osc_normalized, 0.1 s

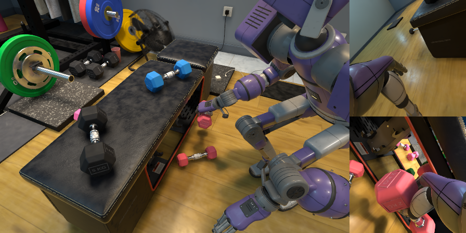R 261 -393 247, -18 -30 -94, 84 -54 1, 12, tips 22 32 125, 27 52 125, 5 65 126, -13 64 121. L 480 209 390, 0 0 -100, -100 0 0, 96, tips 15 12 123, 21 -106 124, 4 -106 125, -13 -107 122. Camera 737 395 1052, -27 -70 -66, -94 35 0

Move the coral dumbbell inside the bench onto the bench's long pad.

[0.071, 0.091, 0.090, -0.042, 0.041, -0.042, 1.00, 0.000, 0.000, 0.000, 0.000, 0.000, 0.000, 0.000, 0.000, 0.000, 0.000, 0.000, 0.000, 0.000, 0.000, 0.000, 0.000, 0.000, 0.000, -1.00, 0.000, 0.000, 0.000, 0.000, 0.000, 0.000, 0.000, 0.000, 0.000, 0.000, 0.000, 0.000]
